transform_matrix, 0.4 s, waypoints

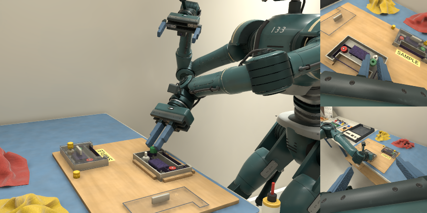R 399 -106 338, 46 75 -47, 88 -45 15, 110. L 536 176 58, 63 46 -63, 59 -80 1, 19. Base. Camera 713 972 350, -23 -95 -23, -97 23 1
right matrix: 0.094 0.882 0.462 0.399 0.487 -0.446 0.751 -0.106 0.869 0.154 -0.471 0.338; gripper: 0.110
left matrix: 0.502 0.594 0.629 0.536 0.380 -0.804 0.457 0.176 0.777 0.010 -0.630 0.058; gripper: 0.019
base: 0.000 0.000 0.000

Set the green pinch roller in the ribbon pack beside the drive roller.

left matrix: 0.503 0.594 0.628 0.537 0.380 -0.804 0.457 0.177 0.776 0.009 -0.631 0.055; gripper: 0.010
